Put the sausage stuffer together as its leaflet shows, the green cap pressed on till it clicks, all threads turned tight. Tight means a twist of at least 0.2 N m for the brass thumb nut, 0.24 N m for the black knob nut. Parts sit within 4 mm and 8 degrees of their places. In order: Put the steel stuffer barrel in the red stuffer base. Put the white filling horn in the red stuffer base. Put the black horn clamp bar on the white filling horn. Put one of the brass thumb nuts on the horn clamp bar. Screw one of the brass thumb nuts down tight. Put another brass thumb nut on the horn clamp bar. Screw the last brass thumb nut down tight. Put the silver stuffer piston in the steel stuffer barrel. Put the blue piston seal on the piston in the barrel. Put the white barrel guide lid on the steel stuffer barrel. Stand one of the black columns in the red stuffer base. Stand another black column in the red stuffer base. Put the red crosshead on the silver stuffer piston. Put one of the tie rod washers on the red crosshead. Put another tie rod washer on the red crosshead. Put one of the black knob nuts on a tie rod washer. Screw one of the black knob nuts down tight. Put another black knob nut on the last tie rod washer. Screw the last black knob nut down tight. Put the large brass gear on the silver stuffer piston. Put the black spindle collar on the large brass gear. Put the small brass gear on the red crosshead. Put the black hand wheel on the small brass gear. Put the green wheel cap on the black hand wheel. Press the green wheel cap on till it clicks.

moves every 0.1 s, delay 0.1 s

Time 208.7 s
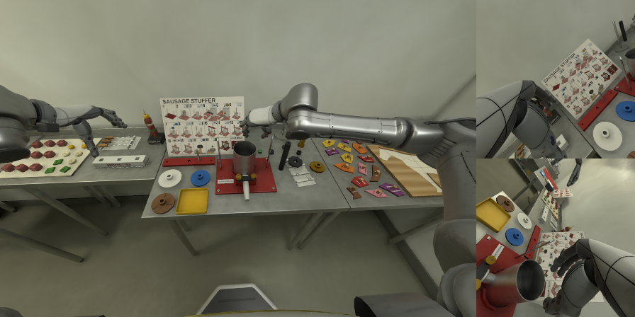C546 R521597383501592538405489529046t513519634i526581636m507581635r489544572e622557316 L399580351504598517480517404103t509510633i525388635m506387635r489387631e349526241 E497546

R532492543496516506500t500499500i500499500m500499500
R532493543497516506500t500500501i500501500m500501500e498497502
R531494543497516505500m500501500e496496504
R531493543497516505500t500501500i500501500 Le500502503
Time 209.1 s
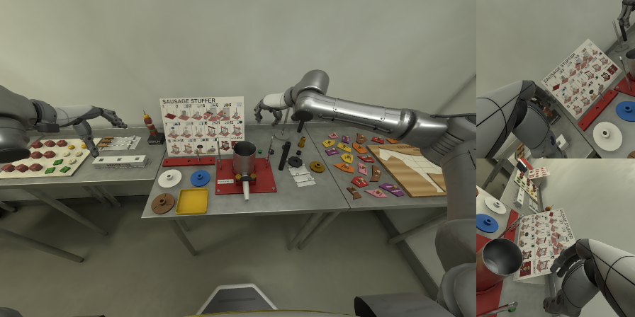C546 R535593404501595531418484554045t513520635i526581635m507581635r489544571e621554316 L399580351504598517480517404103t509510633i525388635m506387635r489387631e348525240 E497546

R531493543497516505500
R531492543497516505500
R532495542497517505500
R532494543497517505500
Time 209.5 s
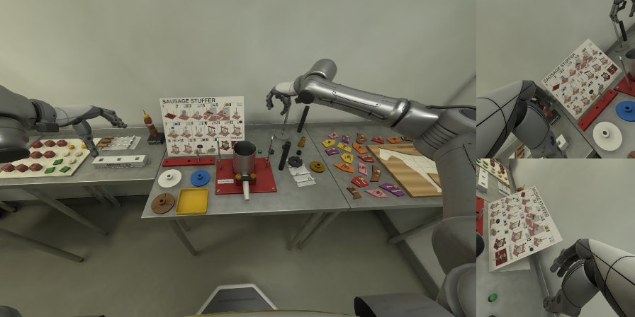C546 R547591420500597525432481571044t514521634i526581635m506581635r489544571e617554319 L399580351504598517480517404103t509510633i525388635m506387635r489387631e349525240 E497546

R532494543497516505500
R531494543497516505500
R531493543497516505500
R531493543497516505500
